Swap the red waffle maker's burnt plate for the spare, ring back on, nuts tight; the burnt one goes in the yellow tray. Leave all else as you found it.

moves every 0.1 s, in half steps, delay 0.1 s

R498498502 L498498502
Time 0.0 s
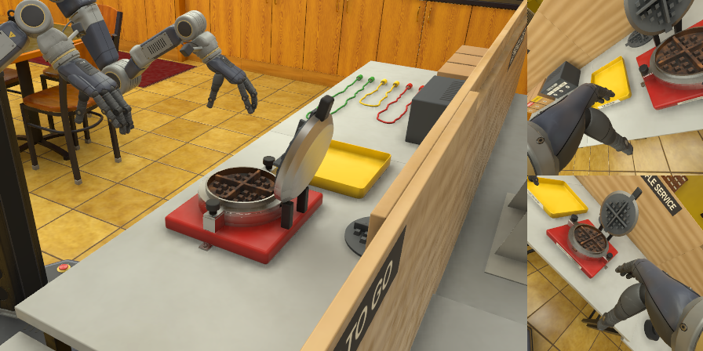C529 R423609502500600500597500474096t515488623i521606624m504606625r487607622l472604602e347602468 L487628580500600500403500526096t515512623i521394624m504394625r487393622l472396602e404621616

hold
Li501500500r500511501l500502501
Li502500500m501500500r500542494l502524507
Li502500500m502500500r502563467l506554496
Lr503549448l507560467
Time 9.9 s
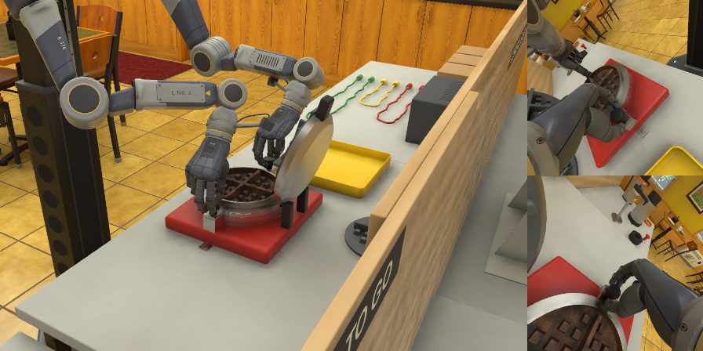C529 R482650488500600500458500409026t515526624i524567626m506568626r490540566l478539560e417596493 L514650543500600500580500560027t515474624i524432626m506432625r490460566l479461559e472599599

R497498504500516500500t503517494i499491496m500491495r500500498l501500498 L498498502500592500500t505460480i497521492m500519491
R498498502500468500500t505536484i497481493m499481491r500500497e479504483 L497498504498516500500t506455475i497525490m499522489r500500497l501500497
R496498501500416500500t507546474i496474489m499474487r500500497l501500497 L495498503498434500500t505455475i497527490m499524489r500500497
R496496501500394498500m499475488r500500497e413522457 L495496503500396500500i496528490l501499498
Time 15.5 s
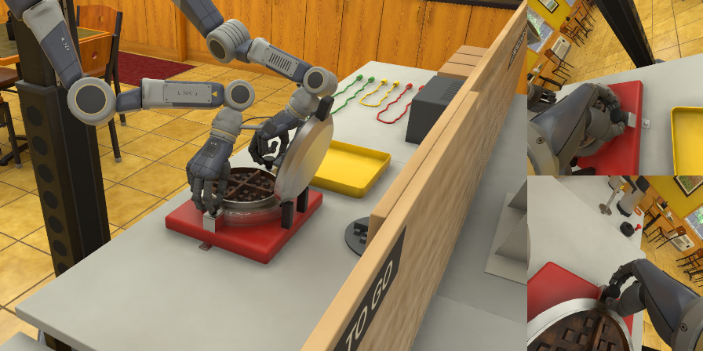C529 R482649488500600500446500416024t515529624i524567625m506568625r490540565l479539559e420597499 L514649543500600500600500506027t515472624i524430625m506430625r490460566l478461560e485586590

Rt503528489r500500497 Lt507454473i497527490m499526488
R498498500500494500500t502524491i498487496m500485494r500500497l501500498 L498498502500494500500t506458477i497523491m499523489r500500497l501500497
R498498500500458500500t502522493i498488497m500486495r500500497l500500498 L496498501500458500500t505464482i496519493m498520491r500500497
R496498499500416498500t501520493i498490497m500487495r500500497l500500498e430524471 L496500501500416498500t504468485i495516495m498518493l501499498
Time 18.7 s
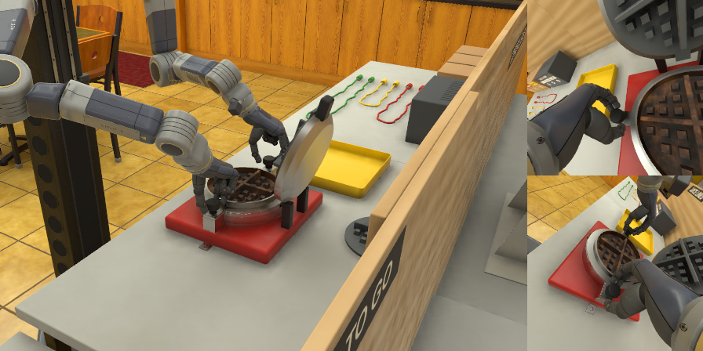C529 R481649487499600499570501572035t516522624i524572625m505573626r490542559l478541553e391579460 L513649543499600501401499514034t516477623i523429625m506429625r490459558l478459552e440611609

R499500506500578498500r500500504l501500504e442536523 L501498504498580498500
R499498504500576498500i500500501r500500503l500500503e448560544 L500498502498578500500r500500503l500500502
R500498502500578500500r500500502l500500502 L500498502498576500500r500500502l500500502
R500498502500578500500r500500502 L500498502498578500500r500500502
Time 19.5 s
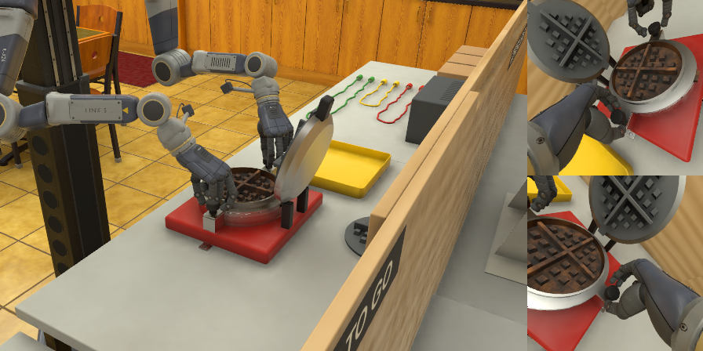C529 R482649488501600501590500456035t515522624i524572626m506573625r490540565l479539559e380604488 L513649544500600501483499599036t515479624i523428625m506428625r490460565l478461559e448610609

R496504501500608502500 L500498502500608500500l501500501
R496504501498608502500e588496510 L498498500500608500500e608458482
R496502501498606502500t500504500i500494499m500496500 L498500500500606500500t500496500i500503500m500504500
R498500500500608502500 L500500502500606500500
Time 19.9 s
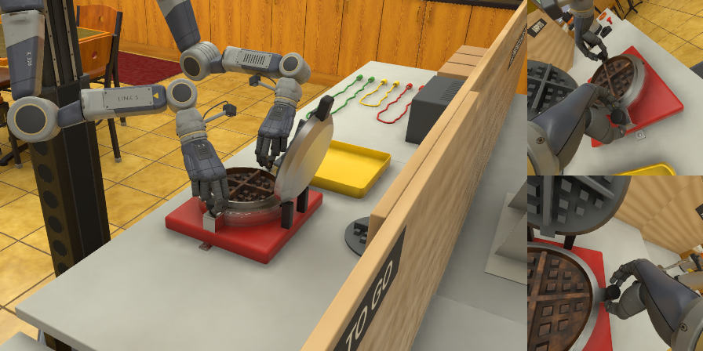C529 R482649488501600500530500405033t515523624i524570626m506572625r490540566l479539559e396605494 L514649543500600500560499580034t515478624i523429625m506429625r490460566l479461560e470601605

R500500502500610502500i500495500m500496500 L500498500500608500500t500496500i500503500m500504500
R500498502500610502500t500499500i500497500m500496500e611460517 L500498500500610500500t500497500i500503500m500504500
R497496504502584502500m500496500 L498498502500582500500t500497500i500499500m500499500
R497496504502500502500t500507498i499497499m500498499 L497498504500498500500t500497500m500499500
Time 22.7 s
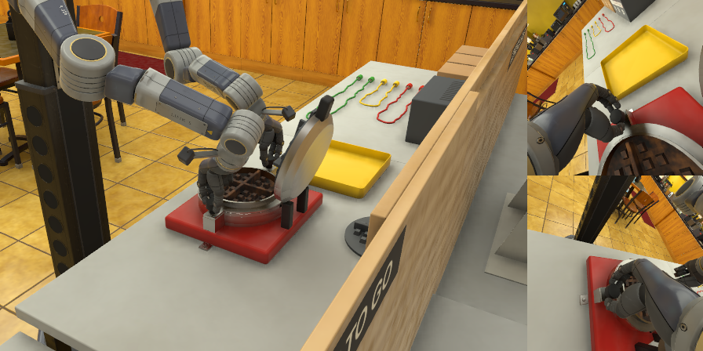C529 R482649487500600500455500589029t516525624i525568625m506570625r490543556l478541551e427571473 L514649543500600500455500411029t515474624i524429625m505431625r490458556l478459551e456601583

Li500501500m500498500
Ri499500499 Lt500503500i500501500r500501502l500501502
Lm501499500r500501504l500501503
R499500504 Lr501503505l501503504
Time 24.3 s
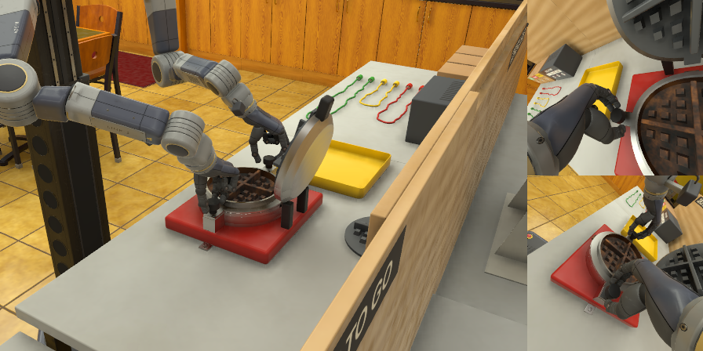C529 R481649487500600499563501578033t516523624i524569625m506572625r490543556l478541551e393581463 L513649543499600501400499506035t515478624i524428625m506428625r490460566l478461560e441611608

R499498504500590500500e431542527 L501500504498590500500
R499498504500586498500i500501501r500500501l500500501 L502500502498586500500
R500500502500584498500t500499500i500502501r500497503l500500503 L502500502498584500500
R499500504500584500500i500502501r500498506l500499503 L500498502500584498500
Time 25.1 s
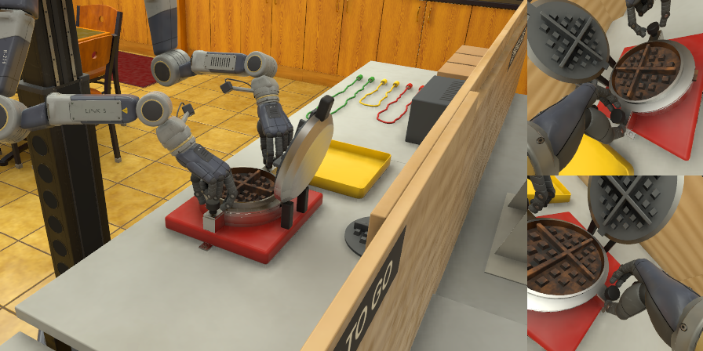C529 R482648488501600501589500454035t515522624i524572625m506572625r490540562l478540557e380605491 L513649544500600500485500599035t515478624i524428625m506428625r490460566l478461560e448610609

R496504501497610504500r500500502 L500500502500610500500
R496504499498612502500r500500502e592490501 L500500500500610502500
R498502500498610502500t500504501i499495500m500495500r500500503l501499502 L500500500500610500500t500496500i499504500m500505500
R498500500500610502500 L498498500500610500500
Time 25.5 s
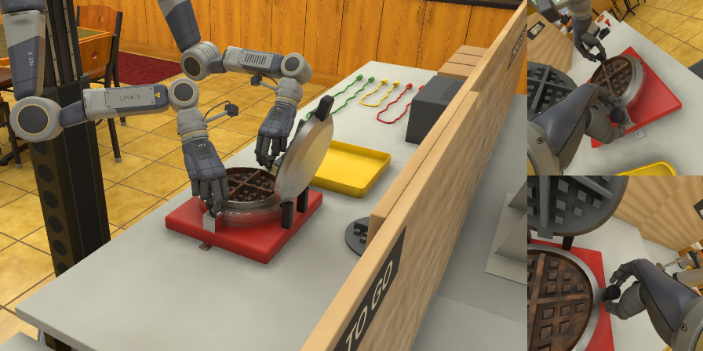C529 R482649488501600501536500407035t515522624i524572625m506572625r490540564l478540558e392606495 L514649544500600500554500584035t515478624i524429625m506428625r490460566l478461560e465604605

R498498502500612502500t500504500i500495500m500495500 L498498502500610500500i500504500m500505500
R499496504500612502500t500501500i500499500m500499500e610460519 L500498502500610500500t500497500i500504500m500499500
R499496506500568502500t501512497i500496499m500495498r500500499l500500499 L500498502500566500500t500497500i500499500m500499500
R497498504500480502500t502523493i499490497m500489495r500500497l500500497 L498498502500480500500t500497500
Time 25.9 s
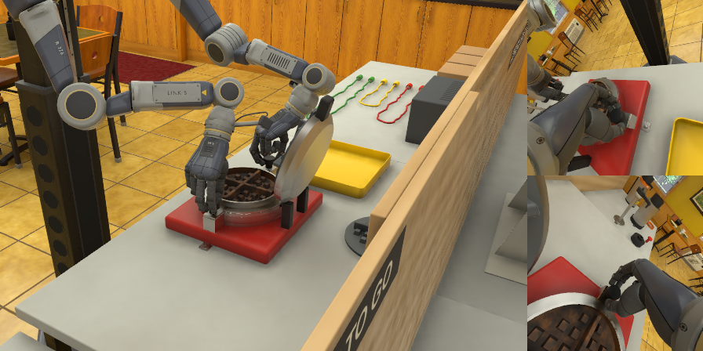C529 R482649488501600499456500410026t515527624i524567625m506569626r490540566l479539560e417598498 L514649543500600500598500518028t515473624i524431626m506430626r490460566l478461560e484588593

R495498503502414502500t503529489i498486495m499484493l501500497 L495498503500414498500t500493498i499506498m500506498r500500499l501500499
R493496503500392500500t502525491i498489497m499486495r500500497e404530478 L493498505500392500500t501482494i499513497m500511496r500500497l501500497
R493498503500390500500t501527489i498488496m499485494r500500497l501501497 L495498503500390500500t503478493i498514497m500512496
R496498501500390500500t500527490 L496498501500390500500m500512496r500500497l501500497
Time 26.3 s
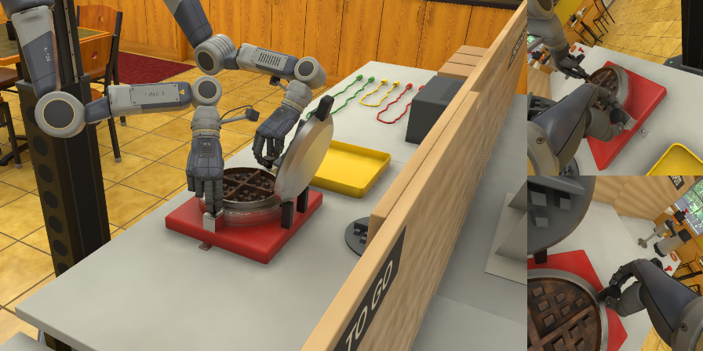C529 R482649488500600500517500401022t518529624i524565625m505568625r490540562l479539557e404603495 L514649544500600500570500572024t513471623i524433625m506432625r490460564l479461558e475598601

R496498499500388500500t499526490r500500497l500500498e402518508 L498498502498390500500t505476491i498513496m499513495r500500497
R496498499498388500500t499525490m501486494r500500497l500500498e417504495 L498498502498390498500t506472489i498514495m499514494l501500498
R496498497498392498500t498523491i498489497m501487495l500500498 L498498500500392498500r500500497l500500498
R498496498500400498500t498522492i499490497m501488495r500501498l500501498e462466427 L498496500500400500500t505474490i498515495m500515494l500500498
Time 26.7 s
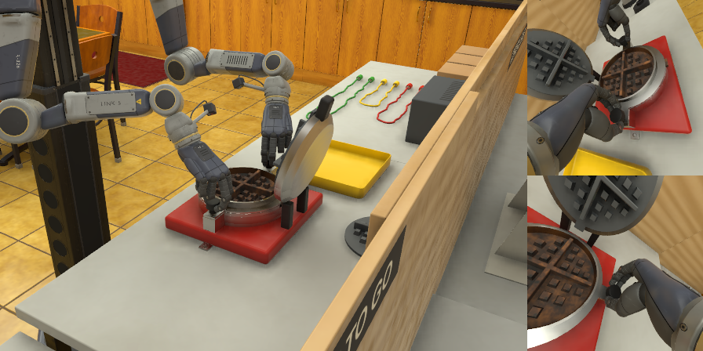C529 R482649488499600500584501446022t517529624i524565625m506567625r490540559l479540553e383607496 L513649544500600500494500600023t514470623i524433625m506432625r490460561l479461555e453609609

R498498498500406498500t498522492i499491497 L498496500500408500500r500499497l500500498
R498498498500410500500t499521493m500489496r499501499l500501499 L498496500500412498500
R499498496500414500500i498493498r499501499l500501499 L498496500500414498500t504475491i497514496m499514495r500499498l500499498
R499498496500414500500 L498498500500414500500
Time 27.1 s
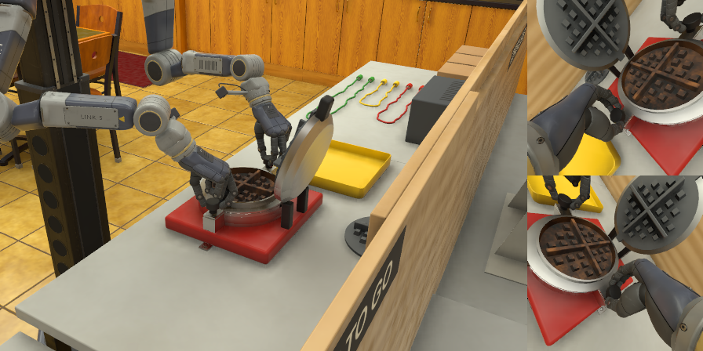C529 R481649488499600500599501514023t516528624i524564624m507567625r490541557l479541552e378597477 L513649544499600500431500572023t515471623i525433625m506432625r490459558l479461553e438611612

R501498496500414500500 L498498500500414500500t504477491m499513495r499499499l500499499
R503498495500412500500t498523492i499491497r500501499 L498498500500412498500t504478492i498514496m500512495l500499499
R503498495502406498500 L500498500500406498500t503478492i498513496r500499499
R503498496502398498500t498525491i499490497m499488495r500501499 L500498500500398500500i498514496r500498499l500499499e547490442
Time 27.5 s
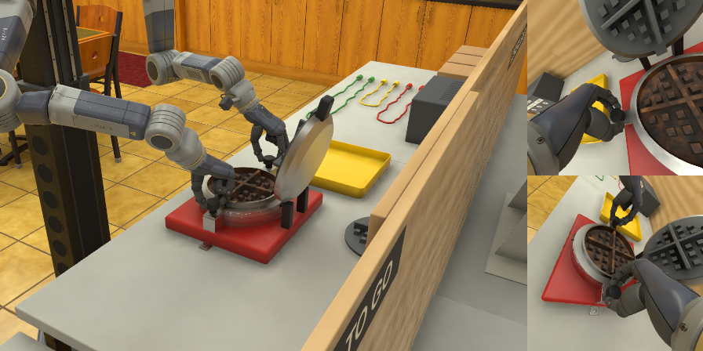C529 R481649488499600499569501572023t516528624i524565625m507567625r490542556l478541551e388585465 L513649544500600500401500514023t516471624i524432625m506433625r490458556l478459551e439611611

R505498497500394500500 L502498500500392500500
R506498499500392500500t499522493i498491498m500489496 L502498500500390500500t502481494i498512497m500510496
R508496502500390500500t499509498i499496499m500495499 L502496502500390500500t501492498i499505499m500504499r500501500
R508496502500394500500t500499500i500501500m501500500e624454552 L502496502500396500500t501500500i500499500m500499500
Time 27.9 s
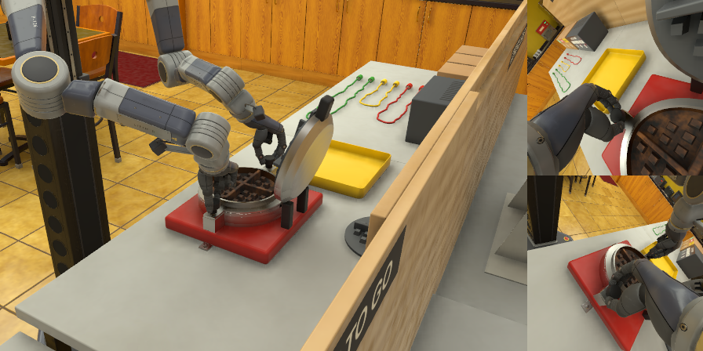C529 R481649487500600499486501599023t517528624i524565625m506568625r490543556l478541551e417575468 L513649543500600500428500430024t516472624i524433625m506433625r490457556l478458550e452605591

R505496503500464498500t499498500i500501500m500502500e549480518 L502498502500464500500t501501500i500498500m500498500
R504496503500552500500t498497500i500502500m500503500 L499498504500552502500t501502500i500496500m500497500
R497496504500600500500t499496500i499502500m500504500 L495498505500600502500t501503500i500495500m500496500
R495496503500610498500i499501499m500502500e383540465 L493498505500610500500i500498500m500498500
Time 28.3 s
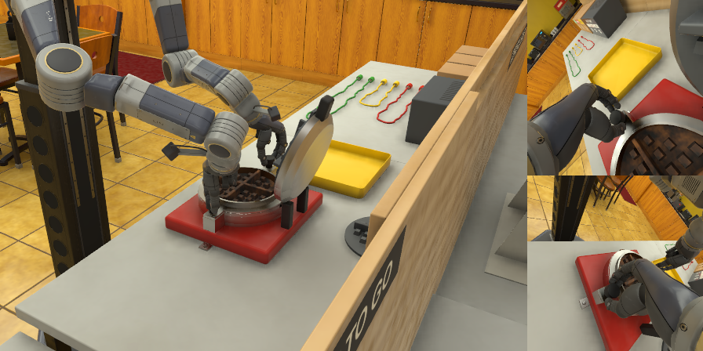C529 R482649487500600499504501600030t516525624i524569625m506571625r490543556l478541551e412577466 L514649543499600500417500444032t517476624i524429625m506429625r490458556l478458550e450607595

R498498502500608498500 L495500503498610500500t499501499
R500498502500606500500t500498500i500501500r500499502l501498502 L498500502498608500500t499502500r500501502l500501501
R501498504500598500500l501498503 L500500502498600500500t499502500r500502506l501502505
R501498504500588500500t499499500e435520509 L502500502498590498500m500499500r500501505l501501504
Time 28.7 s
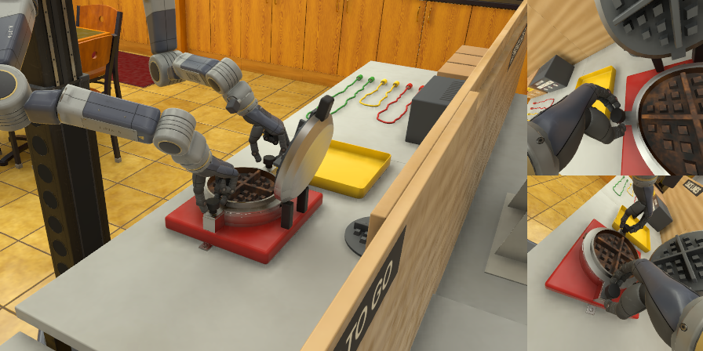C529 R482649487500600499574501568034t516522624i524571625m506572625r490542558l479540553e389585465 L513649543499600501402499520034t516478624i524428625m506428625r490459558l478460552e439611610

R499498504500582500500i500501500r500499506l500500504 L502498502498584498500i500499500l501501506
R497498504500582500500l500500504 L500498502498580500500t499501500r500500502
R499498504500582498500r500499503l500499503 L499498504498580500500r500500502l500501504
R501498504500584498500r500500502l500500502 L499498504500584500500r500500502l500500502
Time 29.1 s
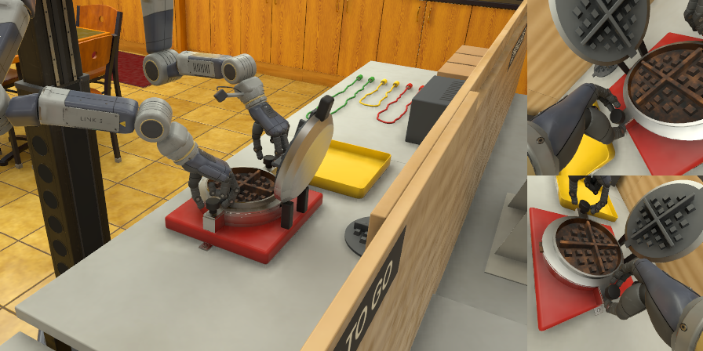C529 R482649488500600500599500512035t515522624i524571625m506572625r490541563l479539557e379592472 L513649544499600500432500573036t515478624i524427625m506427625r490459563l479461558e437611612

R500500502500590500500r500500502l500500502 L502498502500590500500r500500502
R500500500500596502500i500501501r500500502 L502500502498596500500r500500502e568490488
R498500500500602502500r500500502 L502500502498602500500r500500502
R496504499499608504500e562520548 L502500502500608500500
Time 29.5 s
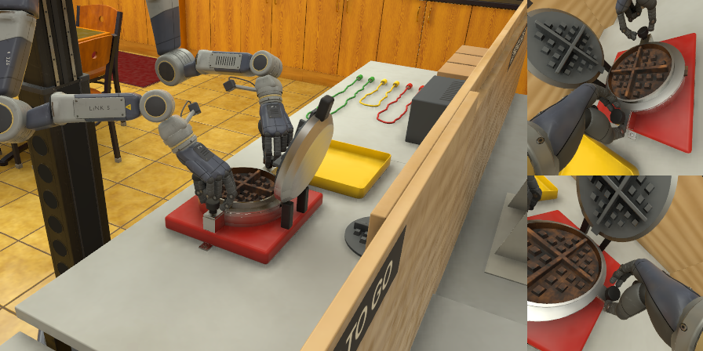C529 R482648488501600501583500444036t515522624i524573626m506572625r490540565l478539559e381606493 L513649544500600500497500600036t515479624i524427625m506427625r490459565l479461559e451609609

R496506499499610504500 L498500500500610500500
R498502500498612502500e603484495 L498500500500610500500
R498500500498612502500 L498498500500610500500
R498498500498610502500t500503501i500494500m500496500 L500496502500610500500t500497501i500504500m500504500
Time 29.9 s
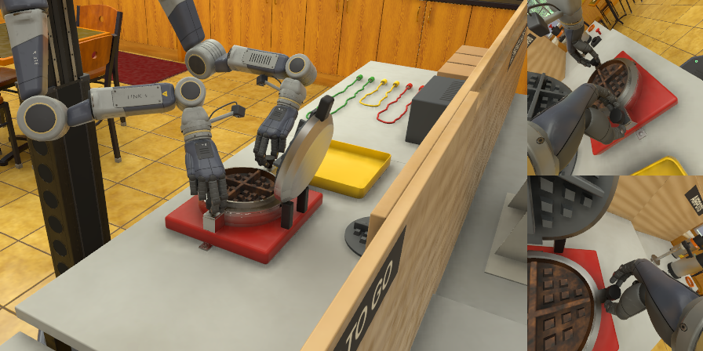C529 R482649488501600501524500403036t515522624i524573626m506572625r490540566l478539559e395605495 L514649544500600500565500576036t515479624i524427625m506427625r490459566l479461559e468602604

R497498504500610502500t500504501i500493500m500495500 L500498502500610500500t500496501i500505500m500505500
R497496505502602502500t500504500i500493499m500495500e598460520 L498498502500602500500t500496500i500505500m500505500
R497496505502564502500t500505500m500495500 L498498502500562500500t500495500i500505500m501500500
R497498504500522500500t500507498i499495498m500496498r500500499 L498498502500520500500t500496499i500502499m500502499
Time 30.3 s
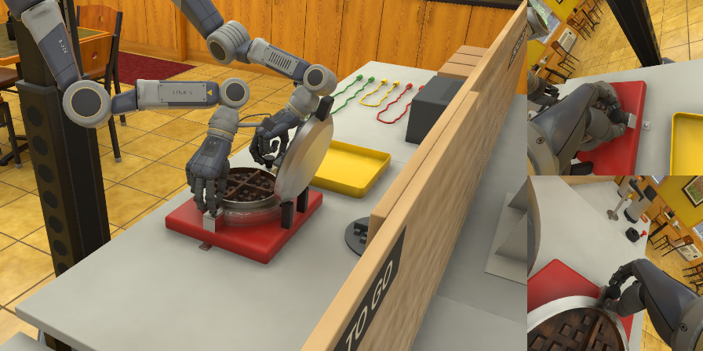C529 R482649488500600500447500415026t515526625i524566625m507569626r490540566l478539559e419597499 L514649543500600500600500508028t515474624i524432626m506431626r490459566l479461559e485586591

Rt501517495i498491497m499491496r500500497l501501498 Lt501488497i499506498m500506498r500500498l500500498
Rt503527490i498486496m499486494 Lt502478492i498512496m499512495r500500497
Rt503528489i497485495m499485494r500500497l501501497 Lt503471489i498515496m500514495l501500497
Ri497483495m499484494r500500497 L497498504t502480493i498511497m500510496r500500497
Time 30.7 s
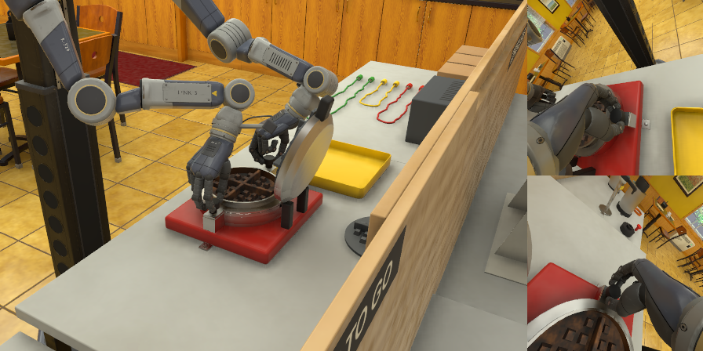C529 R482649488500600500446500416023t516529624i524565625m506568625r490541563l479540557e420597499 L514649543500600500600500507023t515471624i524433625m506432625r490459563l478461558e485586590

Rr500500497l500500498 Lt502482495i498510498m500509497r500500497l501499498
Rt502526490m500485494r500500497l500500498 L495496505r500500497l501499498
Rt501524491i498485495m500486495l500500498 Lt502482494r500500497l500500498
Rt501521493i498487496m500488496r500501497l500501498 Li499509497l500500498
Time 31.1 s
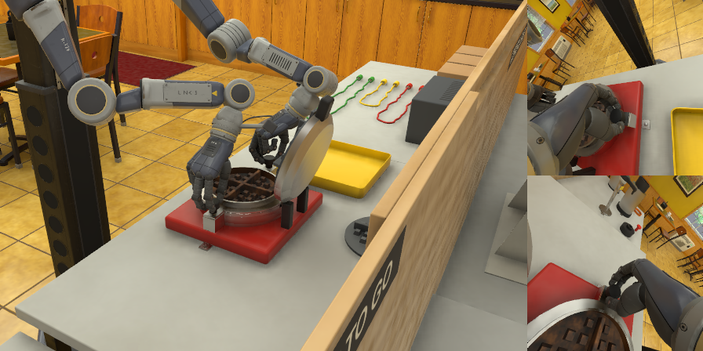C529 R482649488500600500446500416022t516529624i524565625m506568625r490540560l479540554e420597499 L514649543500600500600500507024t515472624i523433625m506433625r490459560l479460555e485586591

Rt500518495i498489497m500490497l500501498 Lt502479493i499510497m500510496r500499497l500500498
Rt500515495i498490497m500491496l500501498 Lt503477492i499511497m500511496l500499498
R497498504500474500500t500513496i498491497m500492497r499501498l500501498 L495498503500476500500t503473490i498513496m500513495
R497498504500430500500t499512497i499491498 L495498503500432500500t504471489i498515496m500515495r499499499l500499499
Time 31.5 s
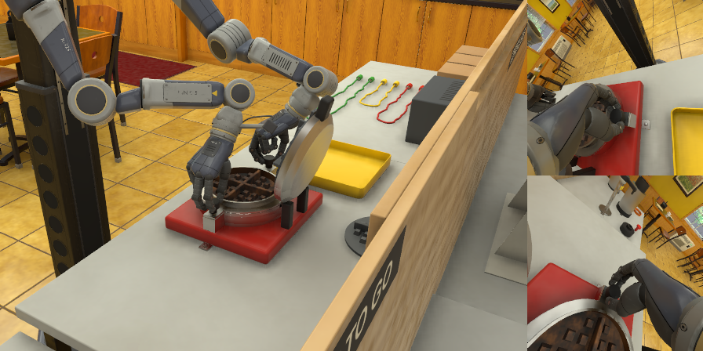C529 R482649488500600500452500412023t516528624i524565625m506568625r490542557l478542551e418598499 L514649543500600500599500514023t515471624i524434625m506433625r491459557l479459552e484587592

R495498503500398500500t500516495i499490497m500491497r500501499 L495498503498402498500t504471489l500499499
R495498503500390500500t501521493i498488496m500489496r500501500e401530477 L495498503500392498500t504472489r499499499
R495500503500388500500 L495498503500390500500t504474491i498513496m499514495r500499499
R496500501500388500500e394524500 L496498501500388500500t504477492i498511496m500512495
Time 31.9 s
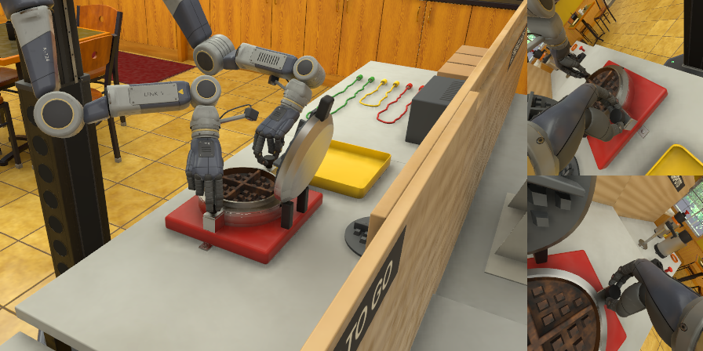C529 R482649488500600500529500404023t515528624i524564625m506567625r490543556l478542551e397605495 L513649544500600500560500580023t514471624i524434625m506433625r490457556l478458551e469602604

R496498501500388500500t500522492 L496498501500388500500t504480494i498510497m500511496
R496498501500388500500e420502494 L496498501500390500500t504482495i498508498m500510497
R498498500498392498500t500523492i498487496m500489496 L498498502500394498500t504483495
R498498500498400498500t501524492e463464423 L498498502500402498500t504484496m500510497
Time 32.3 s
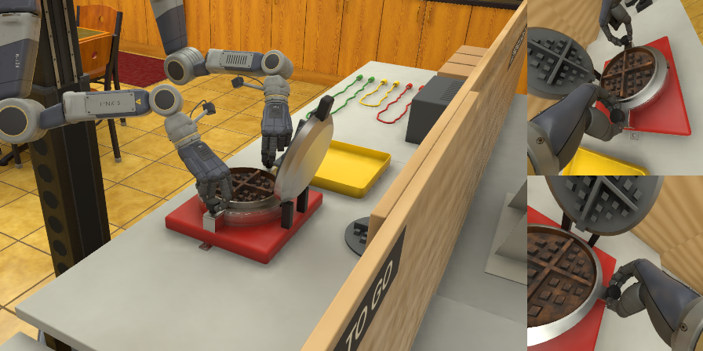C529 R482649488499600500590501456023t515527624i524564625m506567625r490543556l478542551e380605493 L513649544499600500482500598024t514471624i524433626m506432626r490457556l478458551e447610610

R498498500500406498500t501525492 L496498501500408498500t503486496
R498498498500410500500t501524492i498488496 L498498502500412498500m500510496
R498498498500412500500t501523493i498489497m500490497 L498498502500414500500t503487496m500509496
R499498496500414500500t500521494i499490497m500491497 L496498501500416500500t502488497i499509498
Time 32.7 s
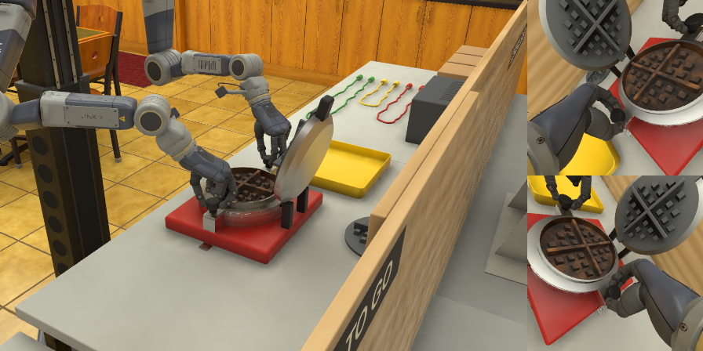C529 R481649488499600500597501523023t515527624i524564625m506566625r490543556l478542551e380591471 L513649544499600500424500565024t516471624i524432626m506432626r490457556l478458551e437611613

R499498496500416498500t500520494m500492497 L496498501500416498500t502486496i499510497m500510497
R501500496500414498500t499518494i498491497 L498498502502414498500t502484495i498511497m499511496
R501500496500408498500t499517495m500493497 L498498500502408500500
R503500496500400498500t499518495 L498498500502400500500
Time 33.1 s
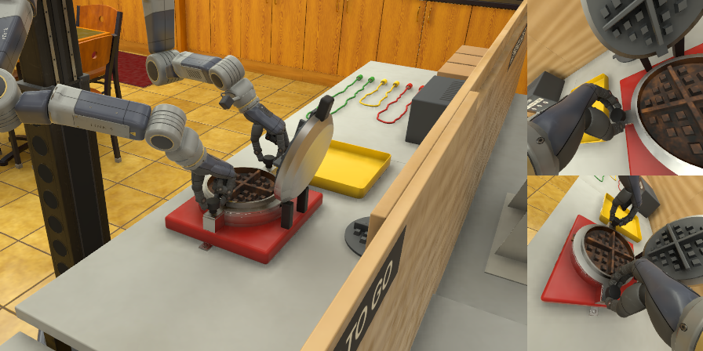C529 R481649488499600500563501578023t516527624i524564625m506567625r490543556l478542551e392583464 L513648544500600499400500504024t517471624i524432626m506432625r490457556l478458551e441611609

R505498497500394498500t499522493i498488497m500490497 L500498502502394500500t500483494i498512496e552482425
R504498499500390498500t499520494i499489497m500491497 L500498502502390500500t500485495i499510497m500509497
R504498501500388498500t499508498i499495499m500496499 L500498502502390500500t500493498i500504499m500503499
R506498501500394500500t500499500i499500500m500500499e625454555 L500496502502396500500t500499500i500499500m500499500
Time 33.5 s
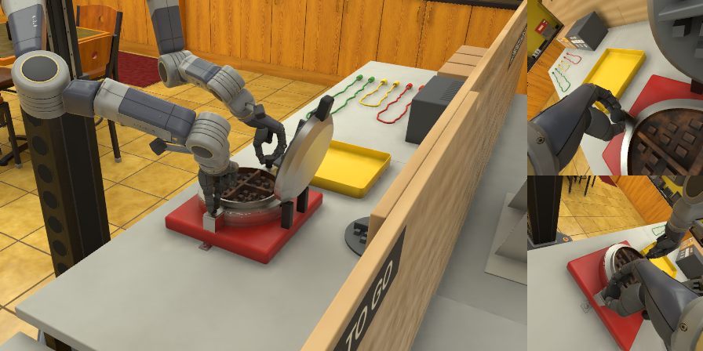C529 R481649487500600500486500599023t516528624i524565625m506567625r490543556l478542551e417575468 L513649543500600500429500430024t517472624i524433625m506433625r490457556l478458551e452605591

R505498503498464500500t500498500i499502500m500502500 L497496504500466500500t500501500i499497500m500497500
R502498502498552500500t499497500i500502500m500503500 L497498504500554500500t500502500i499496500m500496500
R496498501498598498500t499496500i499502499m500504500e395536456 L495498505500598500500t500503500i500495500m500495500
R494498501500610498500 L493498503500610500500t499504500m500497500r500501504l500501503
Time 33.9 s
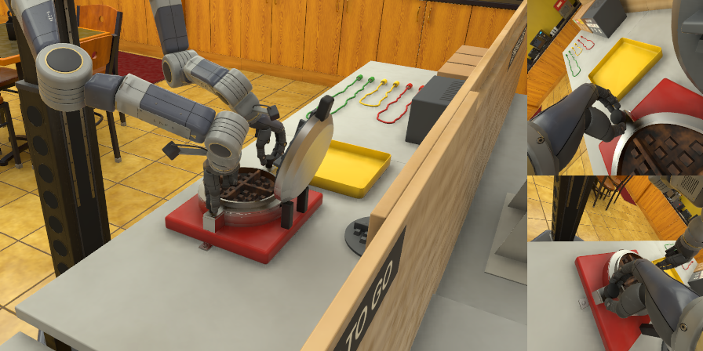C529 R482649487500600499493500600030t516525624i524569626m506570625r490543556l478542551e418574468 L513649543499600500424500435031t517475625i524429625m506429625r490457556l478458551e452605591

R496498501500610500500m500501500e387538483 L496498501498612500500t498504500i500499500
R500498502500606500500i500502500r500498502l500499501 L498498500498608500500t498502500r500502507l501502506
R501498504500600500500r500499504l501497503 L502498500498602498500m501500500l500501503
R499500506500592500500r500499503l501498505e426544530 L502498502498594498500r500500503l500500503
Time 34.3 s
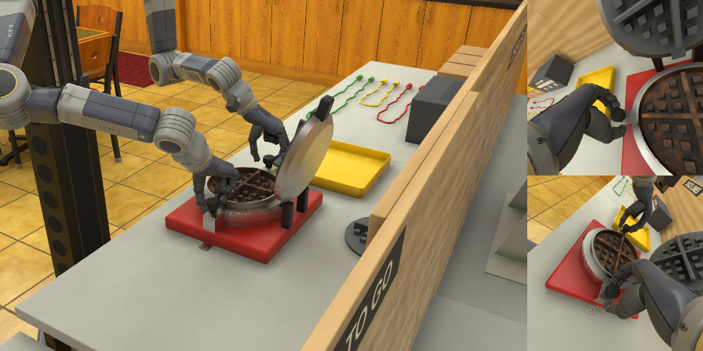C529 R482649487500600499568501574034t516522624i523571625m506572625r490541557l478541552e394582463 L512648544499600500401499511037t515479624i524427625m506427625r490459562l478460556e441611608

R499498504500588498500t499499500r500499506l500499503 L500498502498590498500r500500502l500500502
R499498504500586498500m500501500l500500502 L500498502498586498500r500500502
R499498504500584500500r500500504l500500502 L502498502498584498500
R500500502500588500500r500500502 L502498502498588500500r500500501l501500501
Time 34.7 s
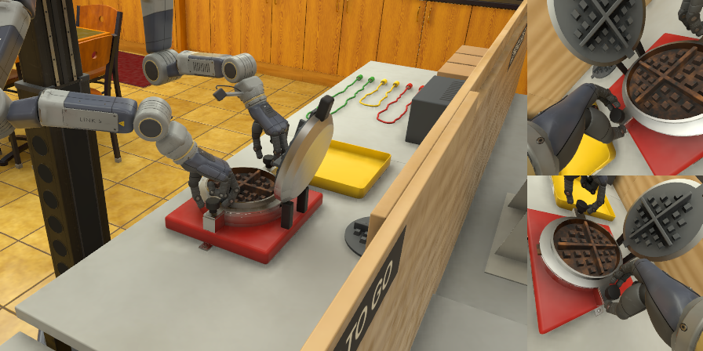C529 R482649488500600500599500516035t515522624i523572625m506572625r490540564l478539556e380592471 L513648544500600501429499570036t515479624i524427625m507427625r490459565l478460558e437611612

R500500500500594500500r500500502l500500502 L502498502500594500500e557494489
R500500500500598502500 L502498502500598500500
R498502502499604504500l501500502e547532569 L501500504500604500500l500501501
R496504501497610504500 L500500500500608500500
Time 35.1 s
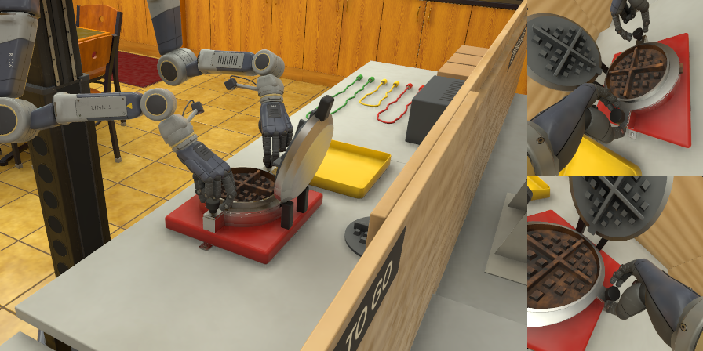C529 R482648488501600501585500448036t515522624i523572625m506573625r490540566l478539558e380605492 L513648544500600501493499600036t515479624i524427625m507427625r490459566l479460559e448610610

R496504499498612502500e591490496 L500498500500610500500
R498502500498610502500t500504500i500496500m500495500 L500498500500610500500t500495500i500505500m500505500
R498500498500610502500 L498498500500610500500
R498498502500610502500t500504500i500496500m500495500 L498498502500610500500t500495500i500505500m500505500
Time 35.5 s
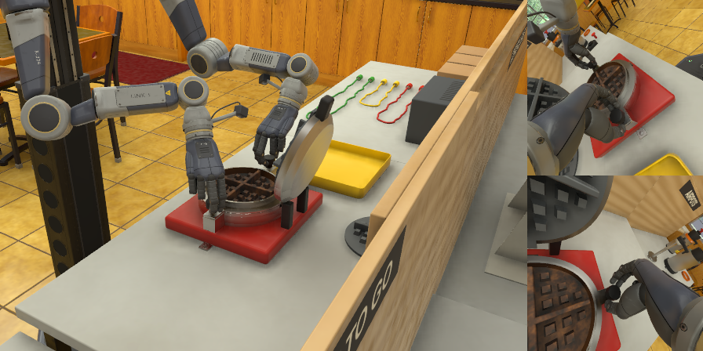C529 R482649488501600500518500402031t515523624i523570625m506570625r490540566l479539559e397605495 L514648544500600500569500572031t515476625i524430625m507430625r490460566l479461560e470601604

R497496504500610502500t500499500i500496500m500495500 L498498502500610500500t500498500i500502500m500501500
R499496506500576502500t501507499m500497499r500500499e575468514 L498498502500574500500t501491498i499504499m500505498r500500499l500500499
R499498506500490502500t502519495i499493498m500492496r500500497l500500498 L498498502500490500500t502480493i499509497m499510496r500500497l501500497
R495498503502420502500t503528490i498488496m499485494 L495500503500420500500t502474491i498513496m499513495
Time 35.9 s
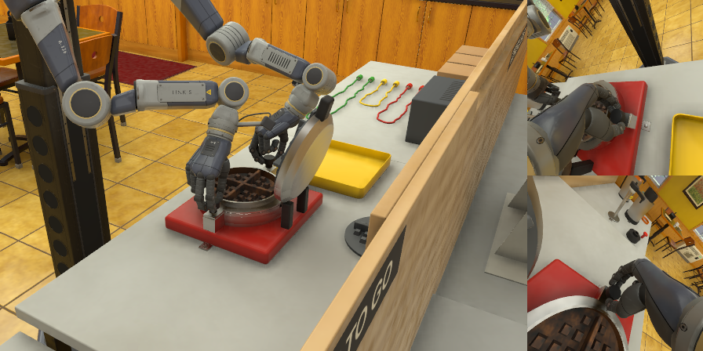C529 R483649488501600499458500409025t515527624i524566625m506568626r490540566l479539559e417598499 L514648543500600500598500519025t516473624i523433625m507432625r490460565l478461559e484588594

R493498503500394500500t502527490i498488496m500485494r500500497l501500497e404532478 L495498503498392500500t501477492r500500497l501499497
R493498503500390500500t501528490i498487496m500484494r500500497 L495498503500388500500t502480494i499510497m500511496r500500497l501499497
R494498501500388500500t500527490r500500497l501501498 L496498501500390500500t503477492i499511496m500512495
R496498501500388500500r500500497l500500498e399518512 L496498499500390500500t505474490i498513496m500514494r500500497l500500498
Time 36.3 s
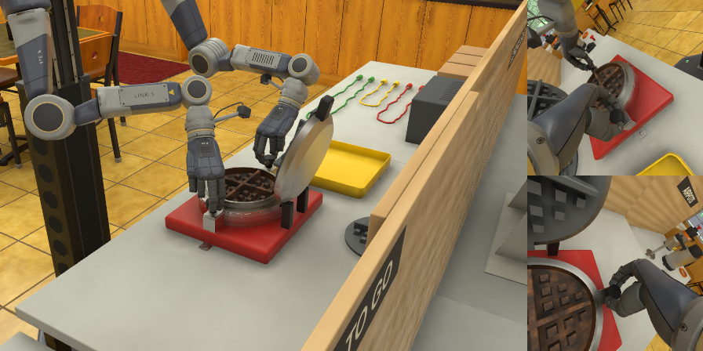C529 R482649488500600501535501406022t517529624i523565625m506567625r490540562l479540556e398605495 L513648544500600500555500583024t513471624i524434625m506432625r490460561l479460555e470601604

R496498499498392500500t499525491i499488496m499485494r500500497l500500498 L498498502500392500500t505473489m499515494l500500498
R496498499498396500500t498523492i499489497m499486495l500500498e439492477 L498498502500394498500r500499497l500500498
R498498498500398498500t498521493i499490497m500487495r500501498l500501498 L498496502500398498500t505474490i498514496l500499498
R499498496500402498500t498520493i499491497r500501498l500501498 L498496500500404498500
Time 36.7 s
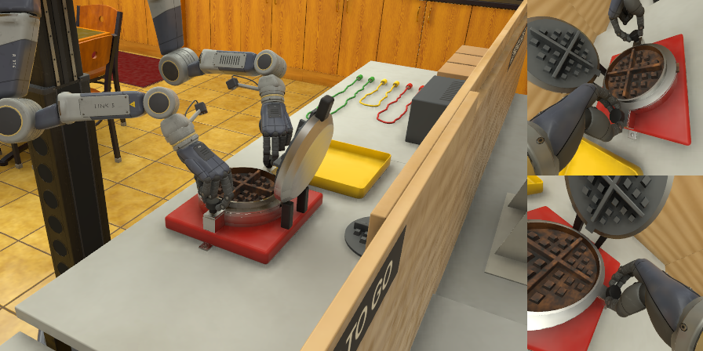C529 R482649489500600500595500469022t516528624i524564625m505567625r490540558l479540553e379605491 L513648544499600500469500595023t514470623i523433625m505432625r490459557l479460552e444610611

R496498497500408500500t499520494i499493498m500489496 L500498500500408498500t504475491r499499499
R497500495500412500500t498519494i499494498m500490496r499501499l500501499 L500496502500412498500t504476492i498514496m500514495l500499499
R499500496500414500500 L498498502500414498500t503478492i498513496m500513495r500499499
R499500494500414500500r500502499 L498498502500414500500t502479493r500499499
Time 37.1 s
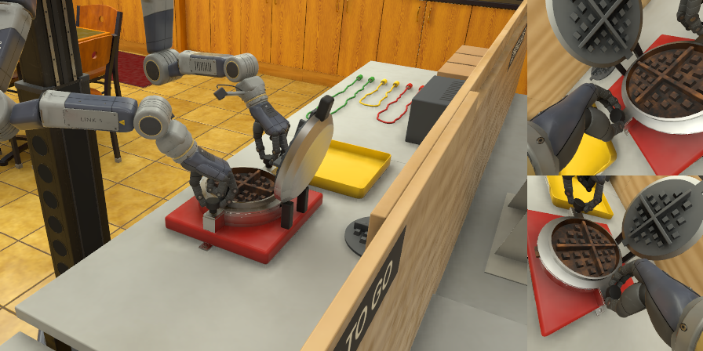C529 R481649488499600499593501536023t516528624i524564625m506567625r490541557l478542551e381591471 L513648544500600500416500554023t515470624i523433625m505432625r490458556l478459551e437611613

R501498494500412500500t498522493i498492498m500488496 L498498502500414500500t502480493i499513496m501512495r500499499
R503498495500406500500t499525491i498490497m499486495 L500498502502406500500
R503498496502400498500t499526491i498489497 L499498504502398500500
R505498497502394498500e613456497 L500498502502394498500
